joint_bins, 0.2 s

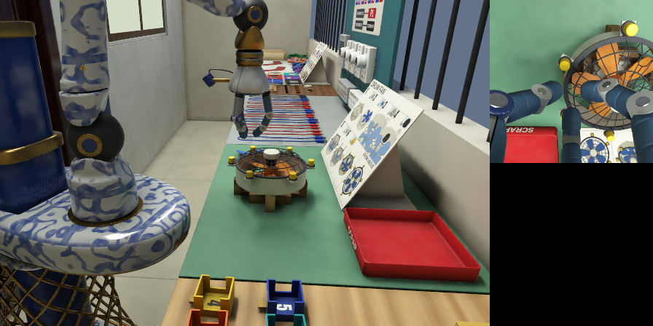R joints -29 -3 8 116 0 67 -42, 325 198 1005, 0 0 -100, 21 98 0, 20, tips 0 -18 146, 16 9 146, -16 9 146. Torso joints 455. Base. Camera 612 -569 1256, -33 87 -38, 93 36 1

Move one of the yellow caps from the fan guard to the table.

129 134 128 139 127 111 128 36 128 128 128 128 128 128 128 128 128 128 128 128 128
